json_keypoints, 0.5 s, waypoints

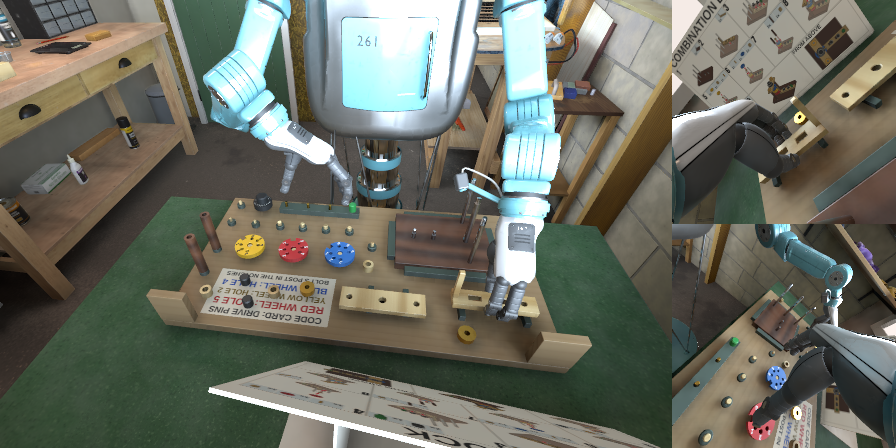R 434 -113 940, 0 0 -100, 10 100 0, 96, tips 15 -12 123, 21 106 124, 4 106 125. L 575 195 856, 2 0 -100, -100 5 -2, 24, tips 16 -29 123, 23 -68 125, 7 -68 124. Base. Camera 925 5 1306, -74 -12 -66, -14 99 -3
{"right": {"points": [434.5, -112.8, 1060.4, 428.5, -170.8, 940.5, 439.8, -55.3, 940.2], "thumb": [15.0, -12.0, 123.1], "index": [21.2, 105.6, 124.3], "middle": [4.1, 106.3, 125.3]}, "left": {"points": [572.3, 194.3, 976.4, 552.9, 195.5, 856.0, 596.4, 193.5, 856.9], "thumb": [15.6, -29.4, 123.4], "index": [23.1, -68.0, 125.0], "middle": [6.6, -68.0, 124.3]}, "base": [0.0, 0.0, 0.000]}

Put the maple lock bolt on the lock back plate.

{"left": {"points": [571.7, 186.8, 983.2, 559.6, 188.8, 862.9, 588.6, 184.8, 863.5], "thumb": [17.6, -49.6, 116.5], "index": [21.9, -56.6, 122.2], "middle": [6.1, -57.7, 120.7]}, "base": [-0.1, -0.2, 0.000]}
